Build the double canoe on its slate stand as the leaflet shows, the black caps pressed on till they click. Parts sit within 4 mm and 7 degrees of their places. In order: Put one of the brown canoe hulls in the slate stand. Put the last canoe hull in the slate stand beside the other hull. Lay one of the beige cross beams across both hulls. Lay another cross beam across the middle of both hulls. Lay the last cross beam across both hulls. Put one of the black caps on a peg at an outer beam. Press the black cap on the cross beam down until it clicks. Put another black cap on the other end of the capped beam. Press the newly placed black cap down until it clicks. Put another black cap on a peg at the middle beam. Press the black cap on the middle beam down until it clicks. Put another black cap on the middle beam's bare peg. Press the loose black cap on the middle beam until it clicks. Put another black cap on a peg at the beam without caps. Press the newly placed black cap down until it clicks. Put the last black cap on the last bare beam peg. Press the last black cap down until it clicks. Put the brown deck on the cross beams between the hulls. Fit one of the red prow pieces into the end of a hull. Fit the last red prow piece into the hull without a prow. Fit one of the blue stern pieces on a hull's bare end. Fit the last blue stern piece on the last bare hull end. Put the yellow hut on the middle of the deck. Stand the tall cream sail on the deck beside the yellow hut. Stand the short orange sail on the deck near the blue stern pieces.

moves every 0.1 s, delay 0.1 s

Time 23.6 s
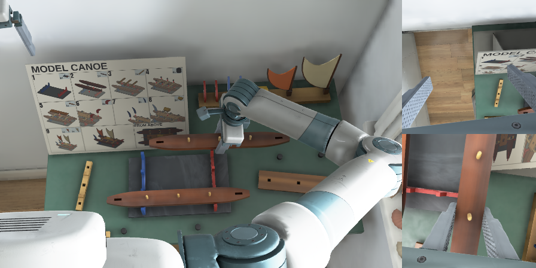C565 R507816386483599500497500600042e584731338 L379752419500600500599500514128e337698346

R443500480500499501500
R451502482
R463503486
R474503490
R486501495
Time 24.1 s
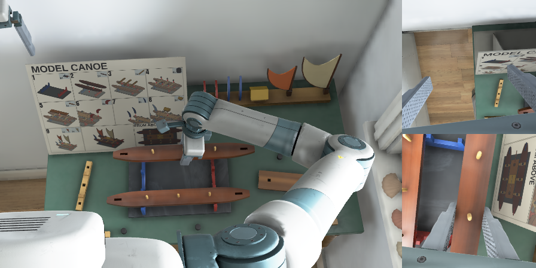C565 R485817379483598499496500600042e572739342 L379752419500600500599500514128e337698346

R494500497
hold
hold
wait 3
R501499499
hold
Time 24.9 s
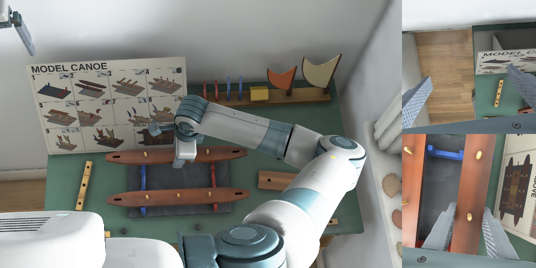C565 R482818378482598499496500600042e571740342 L379752419500600500599500514128e337698346

R501499499
hold
hold
R500504499
R500511499500499500500
R500516499
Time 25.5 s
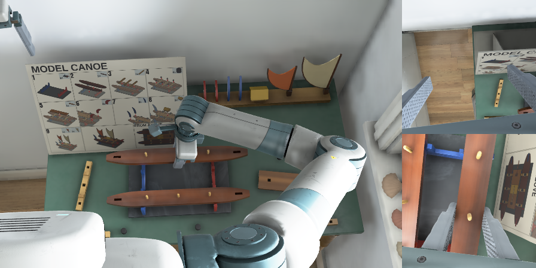C565 R483820378482598499495500600042e570741342 L379752419500600500599500514128e337698346

R500516499
R500514499
R500512499
R500508499
R500504499
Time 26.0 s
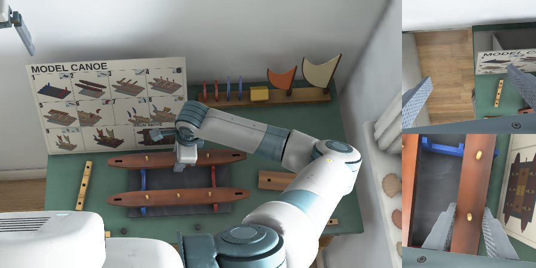C565 R483827378482598499495500600042e569743340 L379752419500600500599500514128e337698346

R500501499
hold
hold
R500500499500500500520
hold
hold
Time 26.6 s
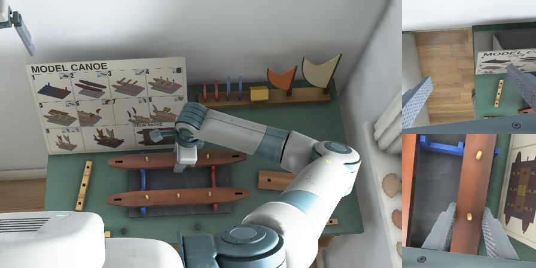C565 R483827378482598499495500600059e569743340 L379752419500600500599500514128e337698346

hold
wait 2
R500497499
R500491499
R500483499e502491507
R500473499
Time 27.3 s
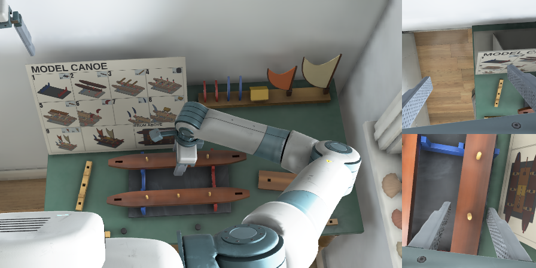C565 R483825378482598499495500600062e569742341 L379752419500600500599500514128e337698346

R500466499
R500467499
R501475499
R500486498
R500493499
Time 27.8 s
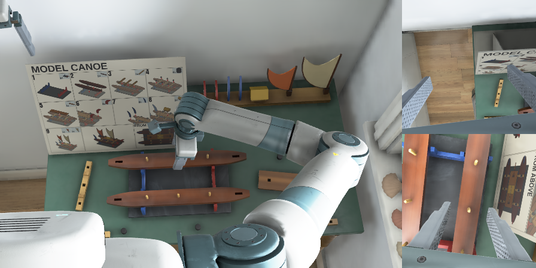C565 R483813378482598499495500600062e572737343 L379752419500600500599500514128e337698346

hold
hold
hold
R505499497500505499468
R512499494500511499500
R523499489500522499500
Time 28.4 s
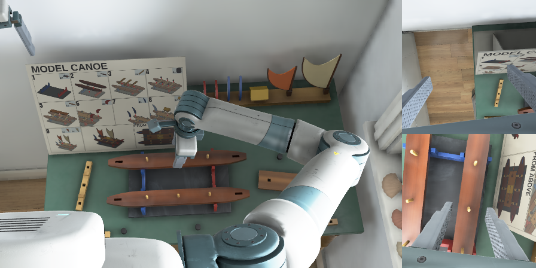C565 R483813378483599499498500600030e573737343 L379752419500600500599500514128e337698346

R533499486500531498500
R540500483500537498500
R543500482500540498500
R544501481499541498500
R544502481498541498500
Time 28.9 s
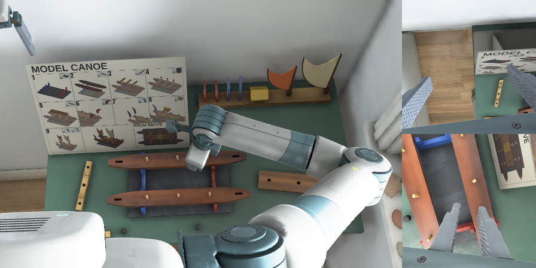C565 R499813371487599507546500589030e585737329 L379752419500600500599500514128e337698346

R544503481498541498500
R543504480498542498500
R543504480498542498500
R544505479498542498500
R544505479498541499500
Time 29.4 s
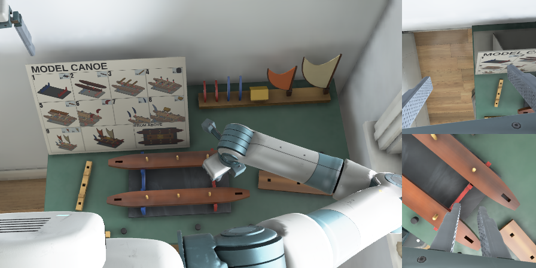C565 R518815363495599510590500544030e596734315 L379752419500600500599500514128e337698346

R544506479498541499500
R543506479498541500500
R543508479497542500500
R543509479497542500500
R543510479498542500500e517479480
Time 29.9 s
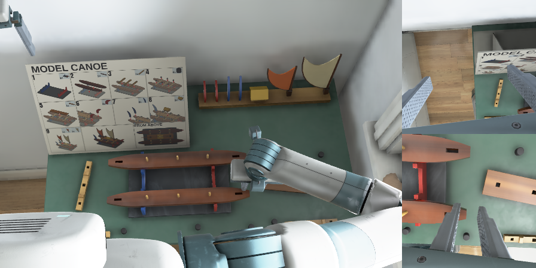C565 R537818354501600507598500482030e605727303 L379752419500600500599500514128e337698346

R542511479498541500500
R542513479498541501500
R542515479498542501500
R542515479498542501500
R542516479499542502500
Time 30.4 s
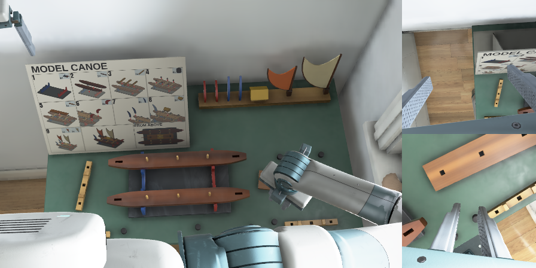C565 R556824345503600502569500427030e612717294 L379752419500600500599500514128e337698346

R541516479499541502500
R538515481499538502500
R533513483500534501500
R526510487500526501500
R517506490500518500500
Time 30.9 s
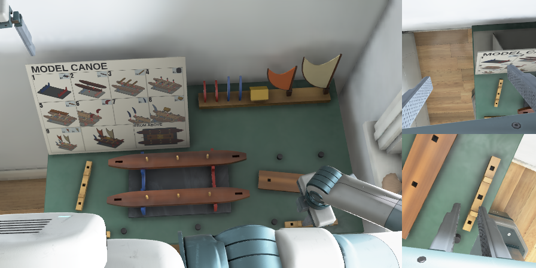C565 R573831337500600500518500402030e616708288 L379752419500600500599500514128e337698346

R510503494500510500500
hold
hold
hold
R499506500
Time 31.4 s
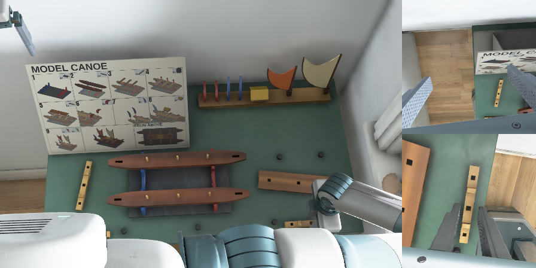C565 R576833335500600500505500400030e617707288 L379752419500600500599500514128e337698346

R499512500
R499516500
R499515499
hold
R499504499
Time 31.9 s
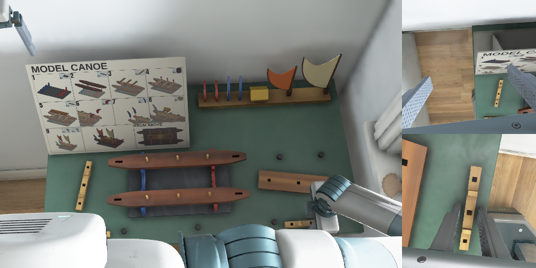C565 R576839336500600500505500400030e615713286 L379752419500600500599500514128e337698346

hold
hold
hold
R500499499500500500470
hold
hold
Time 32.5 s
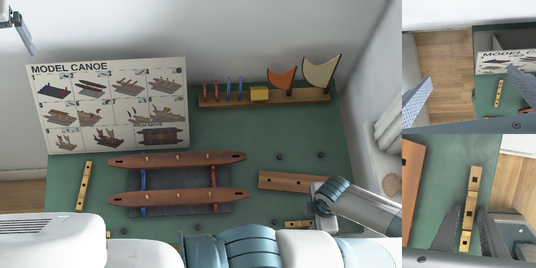C565 R576839336500600500505500400015e615714286 L379752419500600500599500514128e337698346

hold
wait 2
R497491500500498500500
R494483501500496500500
R483477506500489500500
R470476510500482500500
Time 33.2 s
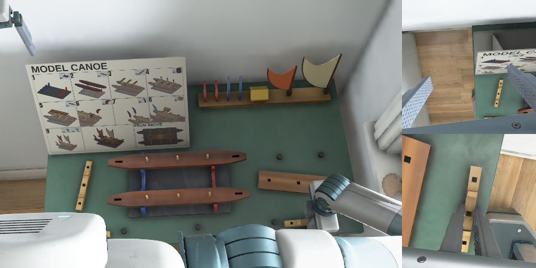C565 R574835336500600500511500401015e615711287 L379752419500600500599500514128e337698346

R457475516500474500500
R448473519500469500500
R443472522500466500500
R441473523500464500500
R441475523500463500500
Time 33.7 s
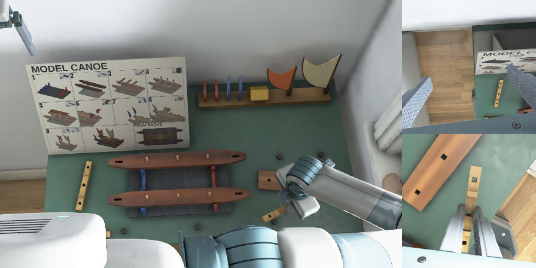C565 R553824345500600500554500416015e611720294 L379752419500600500599500514128e337698346

R440477523500463501500
R439480523500463501500e468535539
R438482524500463500500
R438485524500462500500
R438487524500462500500
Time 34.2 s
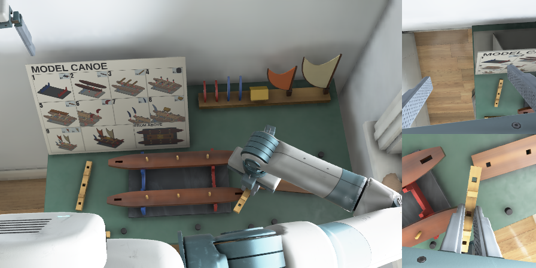C565 R526815356500600499591500458015e597736310 L379752419500600500599500514128e337698346

R442490522500464500500
R449491520500468500500
R461494515500476501500
R473496510500484501500
R486498504501491500500
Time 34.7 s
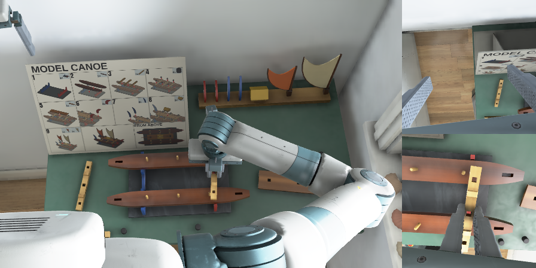C565 R506812365500600499600500501015e581744326 L379753419500600500599500514128e337698346

R494499501501496500500
hold
hold
R500504499
R500508499
R499511499
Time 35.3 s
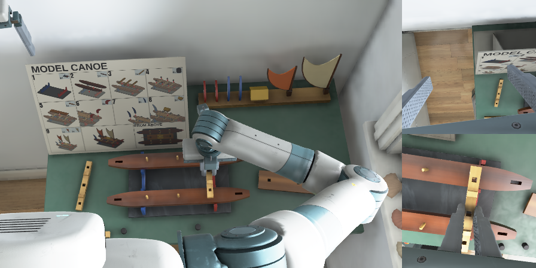C565 R505813365500600500600500504015e580745326 L379752419500600500599500514128e337698346

R499511499
R500511499
R500511500
R500511499
R500510499
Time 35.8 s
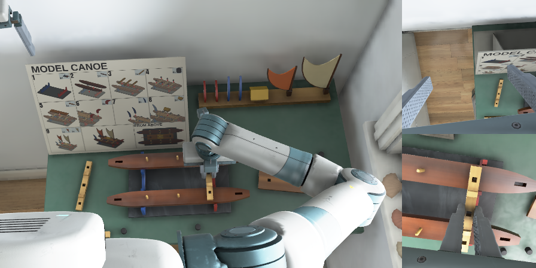C565 R504818365500600500600500504015e579746325 L379752419500600500599500514128e337698346

R500507499
hold
hold
hold
R500499499500500500515
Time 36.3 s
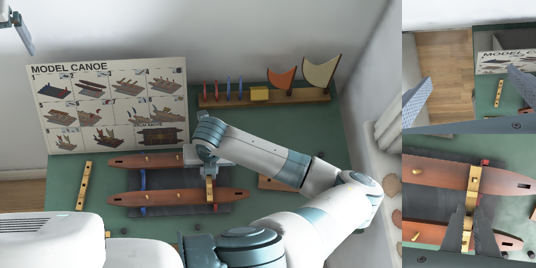C565 R504821365500600499600500504015e579747325 L379752419500600500599500514128e337698346

hold
hold
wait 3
R499491499
R497483498500499500500
R488476494500494500500
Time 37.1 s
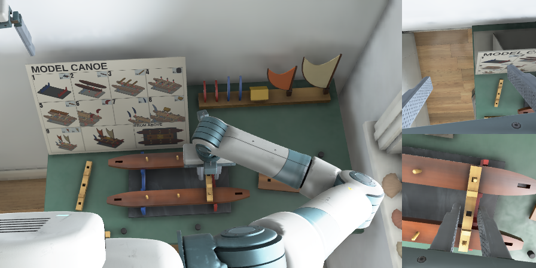C565 R504820365500600499600500504030e579746325 L379752419500600500599500514128e337698346

R477476489500488500500
R461481482500480500500
R449489477500474500500e464512523
R441495473500470500500e454515525
R438497472500469500500
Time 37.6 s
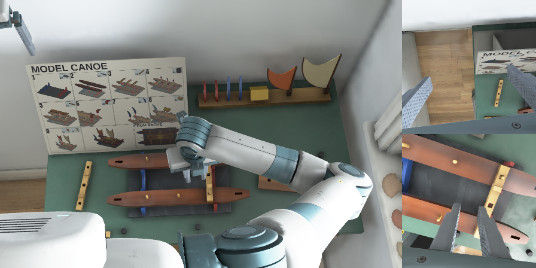C565 R490812359500600500596500529030e568750333 L379752419500600500599500514128e337698346

R437498472500468500500
R438499472500468500500
R440499473500469500500
R442500474500471500500
R443504474500471500500
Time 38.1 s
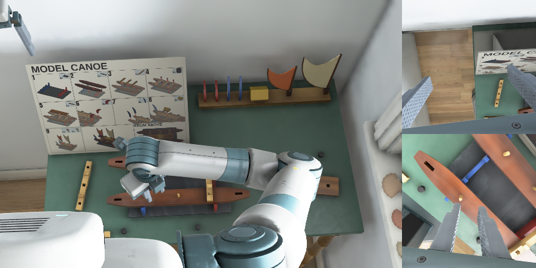C565 R463812348501600500571499570030e544756342 L379752419500600500599500514128e337698346

R443509473500471501500
R442515473500470501500
R443520474500470501500e443502507
R444526475500471501500e444501504
R447530476500473501500
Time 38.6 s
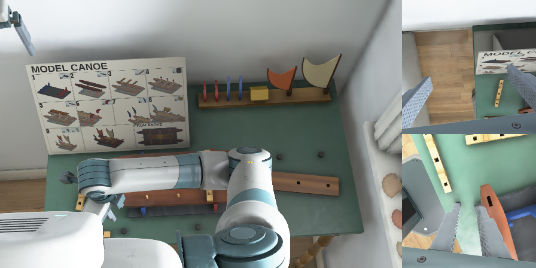C565 R437818337501600500533500594030e518758345 L379752419500600500599500514128e337698346

R452531478500475501500
R459529481500478501500
R470524485500484501500
R481517490500490501500
R491510495500495501500
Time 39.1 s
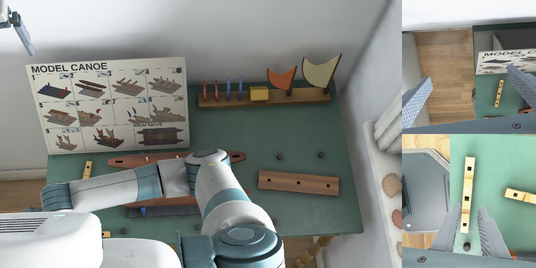C565 R419831328501600500501500600030e501759343 L379753419500600500599500514128e337698346

hold
hold
hold
hold
hold
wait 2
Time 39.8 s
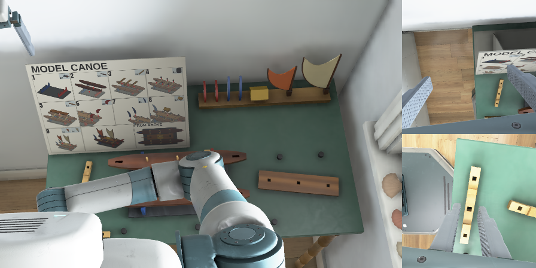C565 R417833328500600500498500600030e500759342 L379752419500600500599500514128e337698346

R502499499
hold
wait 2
R501506500
R501513500
R501517500
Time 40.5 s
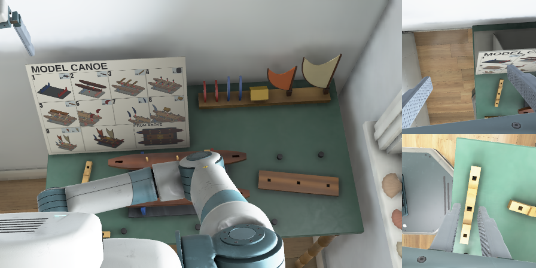C565 R417835328500600500498500600030e501760342 L379753419500600500599500514128e337698346

R501515500
R501510499
hold
hold
hold
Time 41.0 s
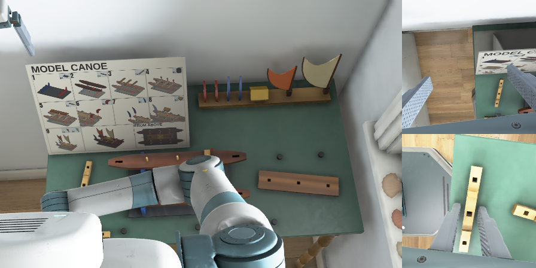C565 R417839328500600500498500600030e501761340 L379752419500600500599500514128e337698346

R501499500500500500470
hold
hold
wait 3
R502490500500499500500
R505480501500497500500
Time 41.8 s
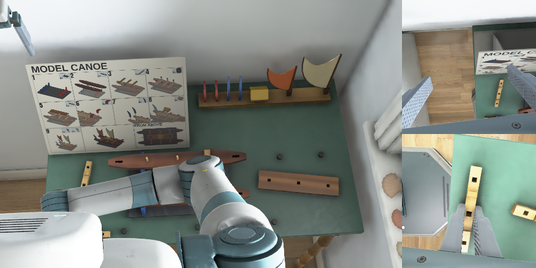C565 R417839328500600500498500600015e501761340 L379753419500600500599500514128e337698346

R513466506500491500500
R523457511500485500500
R534453518500478500500
R543455522500472500500e536464541
R550464526500467499500
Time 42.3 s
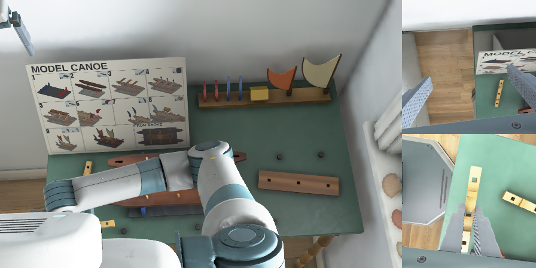C565 R426823333499600500478500597015e511752352 L379753419500600500599500514128e337698346

R554472529500463499500
R557480530499461499500
R559485531499460499500
R560489531500460500500
R560493532500459500500
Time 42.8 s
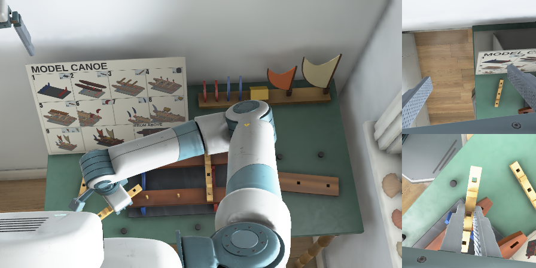C565 R449813346500600500429500570015e534733365 L379753419500600500599500514128e337698346

R560496532500459500500
R559497531500459500500
R555498529500462500500
R549499526500466500500
R537502520500474499500
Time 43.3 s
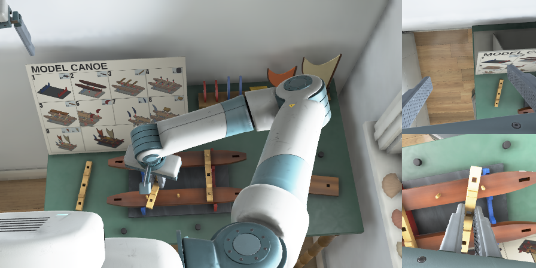C565 R475811360499600500401499517015e557716367 L379752419500600500599500514128e337698346

R525503513500483499500
R513502507500491499500
R506501502500496500500
hold
hold
